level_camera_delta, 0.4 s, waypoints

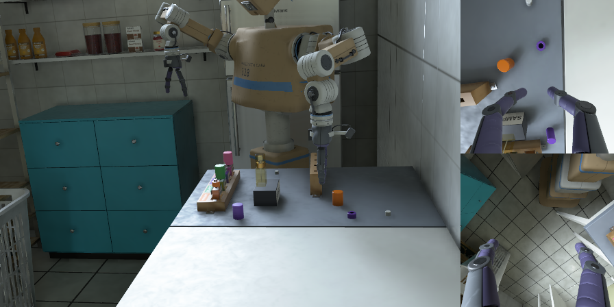R -244 310 2096, 0 100 0, 58 0 -82, 126, tips 0 -74 146, 0 74 147. L 224 465 1359, -1 100 0, -25 0 -97, 34, tips 0 25 146, 0 -25 147. Base. Camera 581, -2 27 96, 100 7 0

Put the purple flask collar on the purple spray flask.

R500500500t500500500i500500500 L567546473500437499500i500501500 B500500500
